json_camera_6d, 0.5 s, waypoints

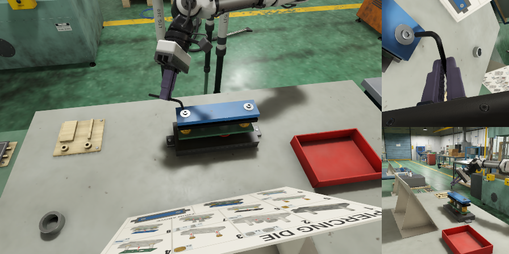R -65 -81 561, -23 97 7, -33 -2 -94, 5. Base. Camera 568, -1 -62 -78
{"arm": {"position": [-0.065, -0.081, 0.561], "rotation": [0.914, 0.240, -0.326, -0.332, -0.016, -0.943], "gripper": 0.005}, "base": [0.000, 0.000, 0.000]}

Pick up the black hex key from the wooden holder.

{"arm": {"position": [-0.060, -0.079, 0.568], "rotation": [0.916, 0.237, -0.324, -0.329, -0.018, -0.944], "gripper": 0.000}, "base": [0.000, 0.000, 0.000]}
